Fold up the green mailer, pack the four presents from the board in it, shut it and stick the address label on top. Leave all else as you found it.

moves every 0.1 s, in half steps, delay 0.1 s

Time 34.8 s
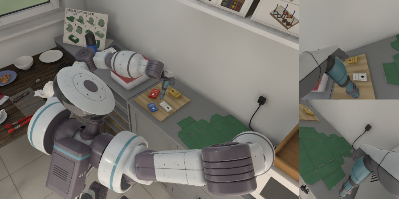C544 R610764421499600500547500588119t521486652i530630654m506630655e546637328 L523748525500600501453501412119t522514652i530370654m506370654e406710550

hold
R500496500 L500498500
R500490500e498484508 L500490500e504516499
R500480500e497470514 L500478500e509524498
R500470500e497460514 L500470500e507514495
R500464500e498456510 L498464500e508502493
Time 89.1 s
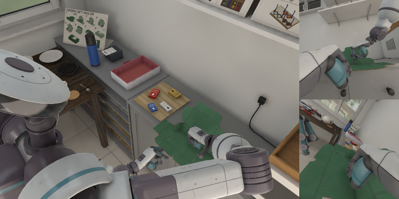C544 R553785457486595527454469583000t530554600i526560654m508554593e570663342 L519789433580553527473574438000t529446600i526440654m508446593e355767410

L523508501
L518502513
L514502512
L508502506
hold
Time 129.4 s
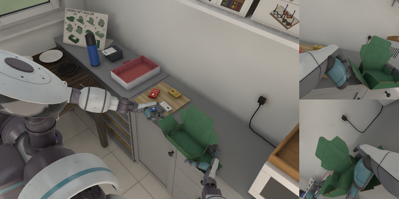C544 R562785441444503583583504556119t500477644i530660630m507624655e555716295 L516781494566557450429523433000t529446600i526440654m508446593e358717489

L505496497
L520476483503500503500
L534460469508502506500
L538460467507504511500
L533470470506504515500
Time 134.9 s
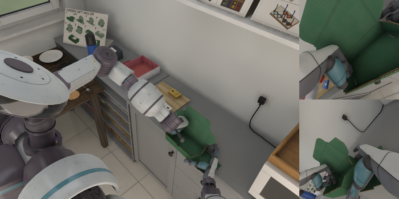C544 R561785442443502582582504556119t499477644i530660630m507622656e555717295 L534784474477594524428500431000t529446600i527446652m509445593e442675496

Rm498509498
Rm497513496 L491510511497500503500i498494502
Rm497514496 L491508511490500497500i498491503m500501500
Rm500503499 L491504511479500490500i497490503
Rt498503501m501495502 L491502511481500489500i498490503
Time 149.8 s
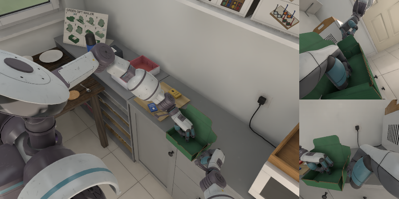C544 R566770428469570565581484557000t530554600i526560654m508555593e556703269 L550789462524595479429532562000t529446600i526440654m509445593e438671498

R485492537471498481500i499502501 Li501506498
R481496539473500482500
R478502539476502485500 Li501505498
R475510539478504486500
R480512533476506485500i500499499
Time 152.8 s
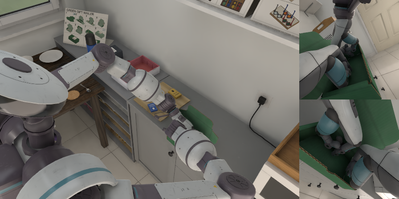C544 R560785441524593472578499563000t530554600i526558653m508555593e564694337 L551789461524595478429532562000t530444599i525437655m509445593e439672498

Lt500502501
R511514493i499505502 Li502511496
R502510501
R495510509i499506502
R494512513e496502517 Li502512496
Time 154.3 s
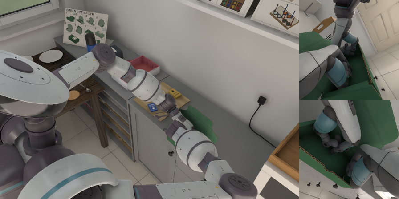C544 R561785440524593472578499562000t530555600i526558653m508555593e565693336 L551789461524595478429533562000t530446600i525439654m509445593e439672498

Ri499502501 Li503515494
Ri499503501
Ri499503501 Lt500501500
R515502489499504502500i498504501 Li502516493
R517498489506510508500 Li501517493
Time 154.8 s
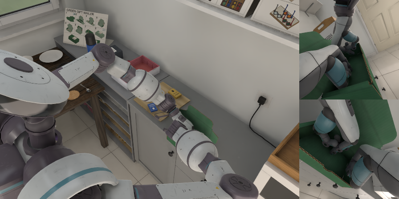C544 R561784440524593472578499562000t530554600i527557653m508555593e565693335 L551789461525595479428533562000t530445600i527438654m509445593e439672498

R519496487512516513500i498504501
R519502487512514513500i498504501e506500465 Li503517493
R519508487509510511500 Li503517493
R520516488505506507500i498505501 Li503518493
R520522488 Lt499501500
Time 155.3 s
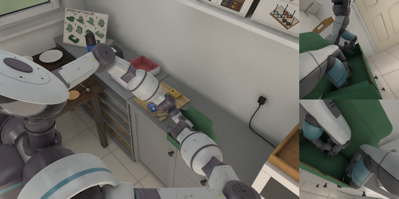C544 R561783439511597481583501556000t530554600i526558653m508555593e566694329 L551789461524595478429533562000t530445600i526439654m509445593e439672498

R514524486493502496500
R511522483486502491500i498507502 Li499515494
R515518482480502486500 Lt499500500
R518518481479502485500i498507502
R522516480483502489500
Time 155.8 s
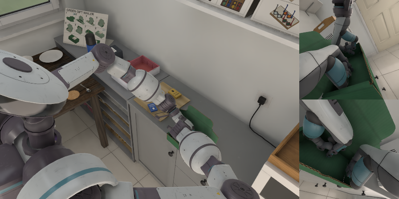C544 R562784440514596476584501555000t530553600i526556652m508555593e565694332 L551789461525595479428532561000t530445600i530441654m509445593e439672498

Ri497508502m500499500 Li498516493
Ri497509503
R522514480t500502499
Ri497510503
Ri497512503
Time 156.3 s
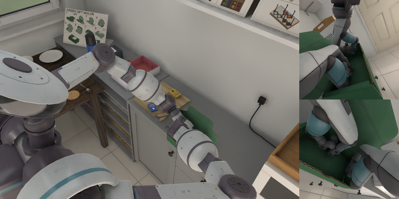C544 R562785439519594472584500555000t530553600i527555652m508554593e565695335 L551789460524595479428532561000t530445599i530440654m509445593e439672498

Ri496513504
Rm500501500 Lt498502501
R521512481499502502500i496513504
R519510484506502508500i496515504e509494468
R517506486514502514500i496515504
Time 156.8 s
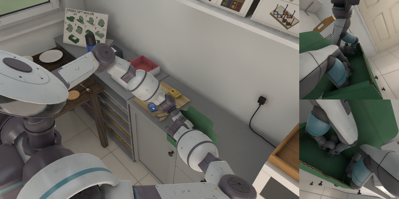C544 R562785439518594472584500555000t530553600i527556652m508554593e565695335 L551789460524595479428532561000t530445599i530440654m509445593e439672498

R515504489514500514500i496516504m500500501
R513506490511500512500i496517505
R515512492i495518505 Lt499502501
R515516494i495519505 Li498515493
R515520494495502496500i496517504
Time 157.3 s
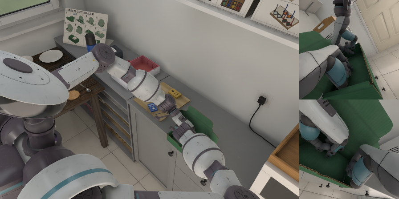C544 R562784439508598484583503555000t530555600i526559653m508555594e566694326 L551789460524595479428532561000t529445600i530441654m509445593e439672498

R515522492494502495500i496515504 Li497515493
R513524490490500494500i496516504
R513526490487500494500i495518504
R516526490i496515503
R517526489494502498500m500499500 Lt501502501
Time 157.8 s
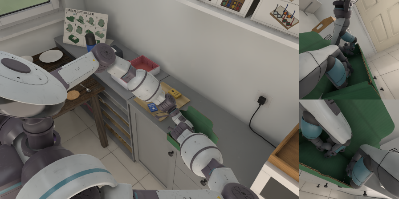C544 R562785439512597480583501555000t530554600i526558653m509555593e566695329 L550789459523595478429531563000t528445599i530445652m509445593e440671497

Li499509496
Lt501503501i499509495
Ri496517504m499499500 Li499508496
R516522490496500502500
R514514493507500511500i495518504e508496472 Li499505498
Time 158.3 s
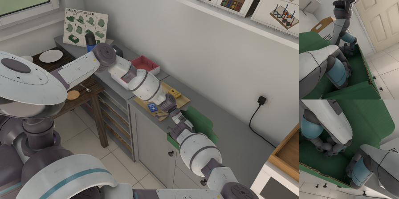C544 R562785439513597480584500555000t530554600i526557653m509555593e565695329 L550789459522595478429531563000t529445600i527446651m509445593e441670497

R511500496514500517500 Li499504498
R508480499514500517500i496517503 Li499503499
R510460498515500513500 Lt500502501i498502499
R513446490521498512500 Lt500502501i498501500
R514450478527496515500e509474411 Li497500500
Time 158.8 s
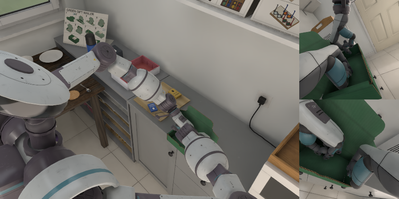C544 R562780439501600492583503556000t530554600i525567656m508554593e568693320 L551789460522595479429531563000t530446600i527447651m509445593e440670498

R520452470528498516500 Li497499500
R532458465526500519500i497507501m501500500 Lt500501501
R541474467523498525500i500494499 Li496498500
R551486467521500528500i501491498 Li497499500
R560492467520500532500i502491497e494476427 Li496498501
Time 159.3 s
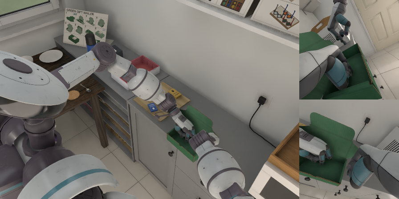C544 R566768432485598516581503558000t530555600i524569656m509554593e569688296 L550789461522595480428530563000t530446600i527447651m509445593e440670497

R557496470518500528500e496476442 Li496498501
R537498484510502516500 Lt499500500i496497501
Ri500497499 Li495495501
R502502507502500501500 Li494493502
R503504505 Li494492502
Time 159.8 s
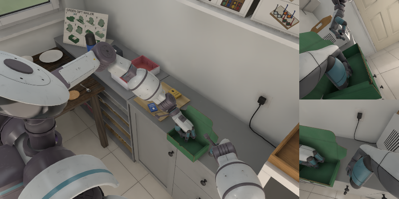C544 R576765426469591527580511559000t530555600i526560653m509554593e568683284 L550789461522596480428529563000t530446600i527447651m509445593e440669498

Li494494501
R514506512497500503500i500499500 Li493493501
R545510540494498513500
R571512568492496522500i500501500 Lt500500501i493492501
R575512582494494526500
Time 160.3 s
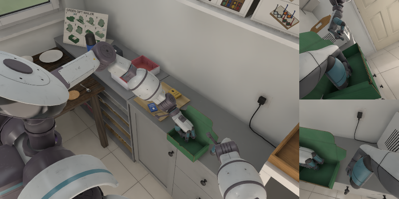C544 R579766429465590526579514559000t530555600i526557653m509554593e569683288 L550789461522596481428529563000t529446600i526442653m509445593e441669498

R559510576499494523500i500499500 Li493492501
R530506557506494515500i499502501e499514560 Li493491501
R500502531509494508500e497510519
R473496501514492499500e496504473
R458496478518494491500 Li493491501
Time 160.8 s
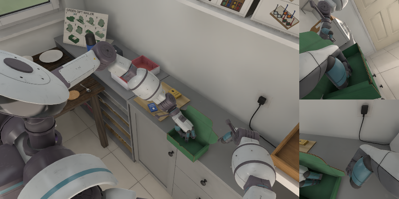C544 R589766445448582523572527564000t530554600i526560654m509554593e570685307 L550789461521596481428529563000t530445600i526441653m509445593e441669497

R457494467521502484500
R456500465525508482500
R453504469529512488500i500499500 Li492491501
R454506477529512496500 Li492490501
R460510492530508507500
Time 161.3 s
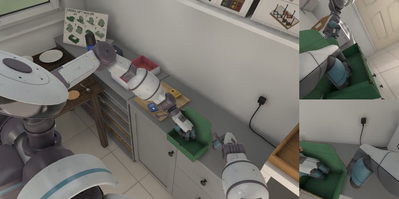C544 R578763437460582542576504565000t530554600i526561654m509554593e567688287 L550789461521596481428529563000t530445600i526441653m509445593e441669497

R467512511530504517500i501497499
R482510534523498522500e504502517
R496504551518494523500i501497499e524468552 Li493490500
R511496562510496516500e525468563 Li493490500
R515500563e518484562 Li493490500
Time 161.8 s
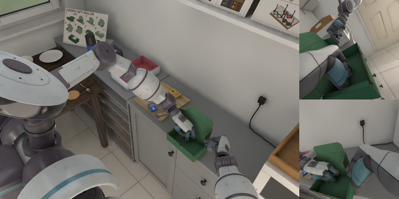C544 R570763442451564559577499564000t530554600i526558653m509554593e565693285 L550789461521596481428528563000t530445600i526440654m509445593e441669497

R521506559i499501500e515490560 Li493490500
R526510553i499502501e512486560 Li493491500
R528516547e513478558 Li493492500
R525516539i499505502e510476553 Li493492500
R515514523e505488531 Li493492500
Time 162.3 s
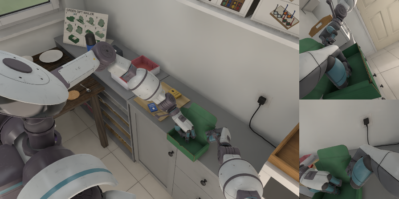C544 R575763455449561560576500565000t530554600i526556652m509554593e570687302 L550789462522596481428529563000t530445600i525438654m509445593e440669497

R506506502e498506496 Lt500501500i493493500
R490498471e489528451 Li493493500
R482492443i499504501e485530419 Li493493500
R488496424i499504501e485514412 Li494493500
R491504430i499502501e490498428 Li494493500
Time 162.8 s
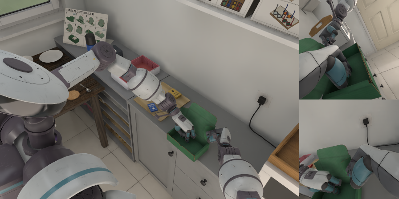C544 R574763452449562560576501564000t530554600i526559653m509554593e569688297 L550789462522596481428529563000t530445600i525438654m509445593e440669498

R494506461502500501500i500499500e495490462 Li494494500
Re501492490 Li494494500
Ri500499500 Li494494500
R502506504 Li494494500
Ri500499500 Li494494500
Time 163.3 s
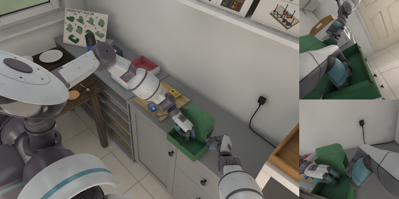C544 R572763442449561560577500564000t530554600i526560654m509554593e567688287 L550789462522596481428529563000t530445600i525439654m509445593e440669498

Li494494500
Li494494500
hold
R499506502498500499500 L495528503497500497500
R491506492495502493500i500499500 L493512502497498497500i494495500
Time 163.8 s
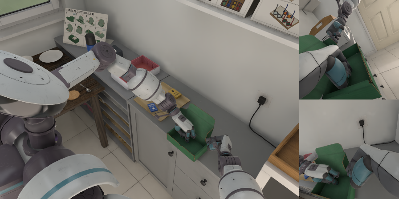C544 R572763442449562560577500564000t530554600i526559654m509554593e567688287 L550789462522596481428529563000t530445600i525439654m509445593e440669498

R483506483493504489500 L493494502497494497500t500500499
R482504477495506488500i500499500 L494474500497492497500t500500499
R480500478496506486500i500499500 L497458500498492496500t500499500i495497500
R479506475496506486500i500501500 L496458499498494499500i499500500
R477512478496506486500i500501500 L491468495496490499500i500501500
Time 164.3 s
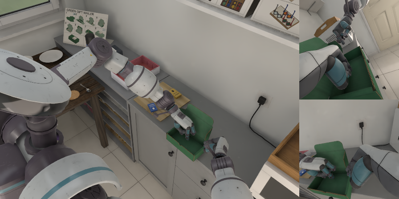C544 R569763437459569559579495561000t530554600i526560654m509554593e561700278 L550782462525595482425531558000t530445600i525438654m509445593e435666501

R473512485496506483500i500500501 L487476494492480494500i500502499
R470512493495506481500i500501500 L478488495489470491500
R464512496497506479500i499500500 L471490497488466487500
R467508496498506477500i500499500 L473486498488468487500i500502500
R470510493498506480500 L474488497489470488500i500503499
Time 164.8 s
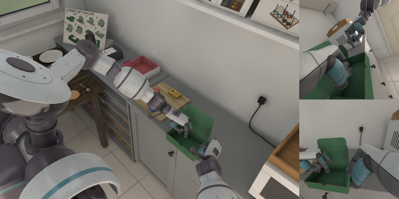C544 R562765434475577559580483557000t530555600i526561654m509554593e553711272 L546775461535592481416540538000t530445600i526440653m509445593e418672506

R474510494500506482500i500499500 L480488493489472488500i500502500
R475514495500506482500e474534497 L480494493491472489500i500499501
R477512496499506483500 L478496495492474488500
R476510498500506484500 L480496496492476488500e416608460
R474512497502506486500 L478502495492476488500i500502500e426602454
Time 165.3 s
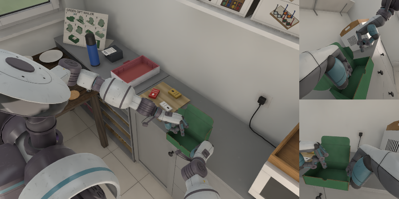C544 R557766432492580559579469552000t530554600i526560654m509554593e546720270 L541771460548586484414550513000t530445600i526440654m509445593e392696503

R477512496503506484500 L480502493492476488500i499500500e430600446
R480512496504506485500 L479504490493474489500i500501500e434602439
R477514496507506485500 L478510489495474488500i500501500e437602432
R479514498507508485500 L476512488493474486500e441600424
R476516498509508484500 L473510488493470484500e442598414
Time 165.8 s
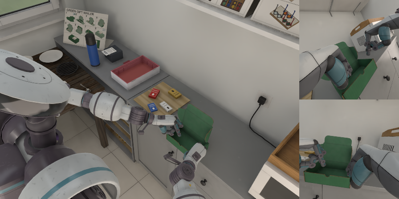C544 R552768431506578563577456546000t530554600i526560654m509554593e538729269 L536770459559580491419558490000t530445600i526439654m509445593e375720491

R476518498511508481500 L472512487493466484500e443598403
R474520497511508481500 L472514484493466484500
R473520498511508481500 L472512484493466484500
R476520498513508482500 L473512485493466484500
R476522498511508483500 L473510485493466484500
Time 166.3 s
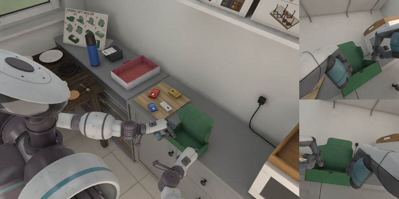C544 R546772431523569569571440536000t530554600i526560654m509554593e524741269 L529771457570571504435566463000t530445600i526440654m509445593e361743466

R480526499510506485500 L473512485493464484500
R483532501509506486500e458530506 L474514484493464484500
R489542501505504491500 L477516483494468485500e494566330
R496550505502502494500 L482522487495472488500
R502548507 L491548492496480492500
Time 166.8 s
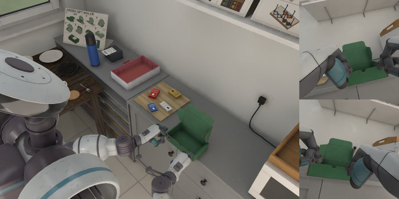C544 R543779431534561572566430528000t530554600i526560654m509554593e512750270 L522773455576562521458570443000t530445600i526440654m509445593e355763428

R507536511501502498500 L503570497498490496500e521524400
R514526512 L515562504500496497500e526516444
R514518514 L522536514
R509510508 L517518511
R503502503
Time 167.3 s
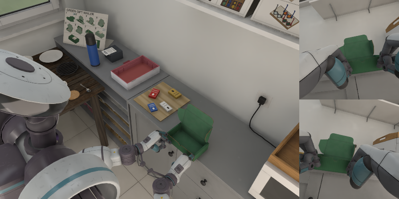C544 R545787434535560572565429527000t530554600i526560654m509554593e509754274 L524786457576560525465571439000t530445600i526440654m509445593e360769407

hold
hold
hold
hold
R500502500
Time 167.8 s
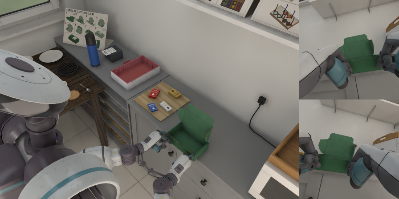C544 R545787434535560572565429527000t530554600i526560654m509554593e509754274 L524786457576560525465571439000t530445600i526440654m509445593e361769407

B501500500
B503500500
B505500500
B506500500
B508500500
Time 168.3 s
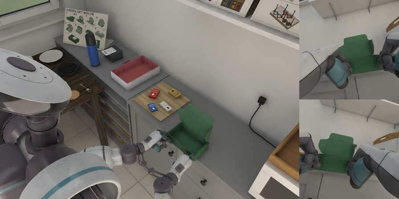C544 R546787435535560572565429527000t530554600i526560654m509554593e510754275 L525786458576560525465571439000t530445600i526440654m509445593e362769408

B509500500
B509500500
B510500500
B510500500
B510500500
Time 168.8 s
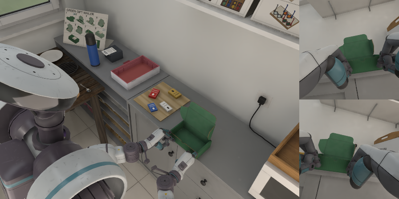C544 R550787438535560572565429527000t530554600i526560654m509554593e513754278 L529786461576560525465571439000t530445600i526440654m509445593e365769411

B510500500
B510500500
B509500500
B507500500
B506500500
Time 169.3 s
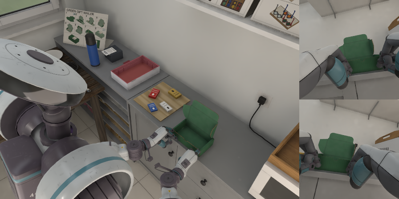C544 R554787441535560572565429527000t530554600i526560654m509554593e517754281 L533786465576560525464571439000t530445600i526440654m509445593e369769414

B505500500
B503500500
hold
B501500500
B503500500
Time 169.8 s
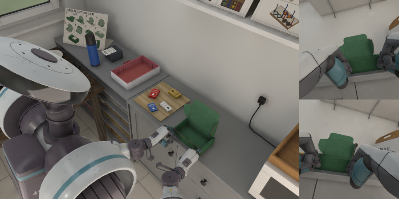C544 R555787442535560572565429527000t530554600i526560654m509554593e519754282 L534786466576560525464571439000t530445600i526440654m509445593e371769416

B505500500
B507500500
B509500500
B510500499
B510500499
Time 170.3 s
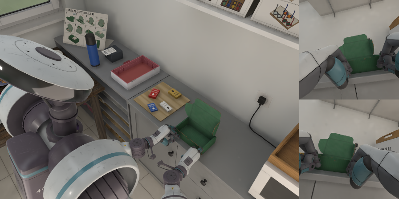C544 R558787445535560572565429527000t530554600i526560654m509554593e521754284 L537786468576560525465571439000t530445600i526440654m509445593e373769418

B509500500
B507500501
B505500500
B503500500
hold
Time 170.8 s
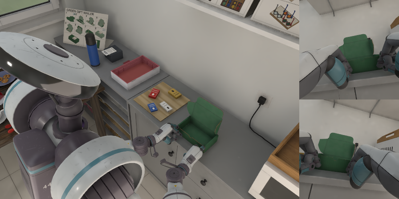C544 R561787447535560572565429527000t530554600i526560654m509554593e524754287 L540786470576560525464571439000t530445600i526440654m509445593e376769420

hold
hold
R487478494497494500500 L480484499497500500500
R478458489494490500500 L463470500496500502500
R484452497487484502500 L463462510489502504500
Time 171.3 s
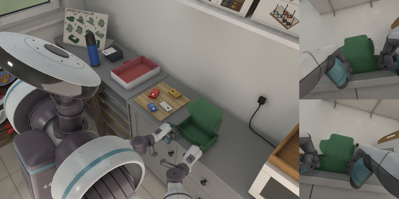C544 R559784446533561572564430530000t530554600i526560654m509554593e525753286 L537784470576560525464570438000t530445600i526440654m509445593e375769421

R495458509480478502500e577448492 L472466518482504506500
R506458518475474502500 L480466527478508508500
R509462521473472504500 L483470533475510511500
R508462522473470504500 L482468534473512511500
R508466522475470502500 L482466534473512511500
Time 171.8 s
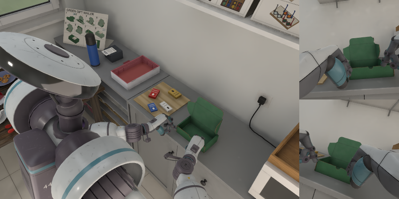C544 R558773449518574564556439555000t530554600i526560654m509554593e544739284 L531775475573568509456556429000t530445600i526440654m509445593e365760445

R510476522477470499500 L486468535473514511500
R513488524480468499500 L492472538474514509500
R517496527481468497500 L500478537474516509500
R515496528481468497500 L509484536474518509500
R517496527483468496500 L515490538475518508500
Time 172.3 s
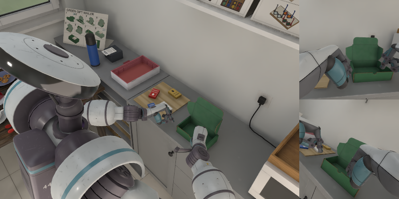C544 R560770455504585552536450579000t530554600i526560654m509554593e566719293 L528769483566573482443533425000t530445600i526440654m509445593e362741476

R515496529483470496500 L516494540478516508500
R514498527484472497500 L517494535479516506500
R512496526484472497500 L517494533479516506500
R512498523484474497500 L517496533481514505500
R513496524487476497500 L517494533482514506500e533434554
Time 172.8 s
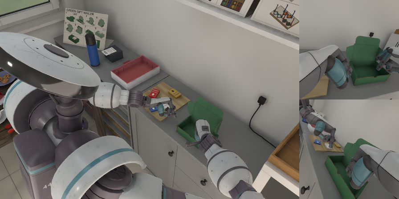C544 R562770462497592540511461591000t530554600i526560654m509554593e581697307 L532768490557571459431515429000t530445600i526440654m509445593e368721498

R511498525487476497500 L517496530482514506500e537436549
R510498522487476497500 L517496530483514504500e539436546
R512500520487480497500 L515498531485512506500e539442541
R509504518488484498500 L514498530485512506500e538458529
R509512518490486497500 L518498528485512506500e537478518
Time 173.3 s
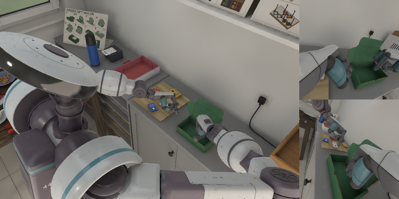C544 R564771467493596529491471595000t530554600i526560654m509554593e589670328 L536767497547566442422501437000t530445600i526440654m509445593e378705510

R510538519494488498500 L523498532482512506500e539508504
R509566518496492499500 L526500538479514506500e545530493
R505574512 L531500541482516506500
R505560510 L539494546486512504500
R502552504 L549498554490506502500
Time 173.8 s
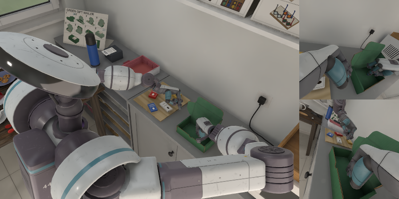C544 R566784471492597524483475595000t530554600i526560654m509554593e588666345 L542766506536557426415487449000t530445600i526440654m509445593e389707511

R500544500 L549500554
R498526499 L533500536
hold
Ri500501500
L502500504
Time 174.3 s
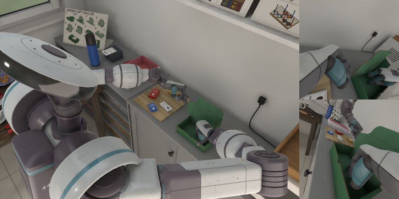C544 R566788471492596525484473595000t530554600i526559654m509554593e587672346 L550767514534555424414485451000t530445600i526440654m509445593e403711509

Ri500502501
hold
L503498505
L505496507
R498524499496500499500 L505496507
hold
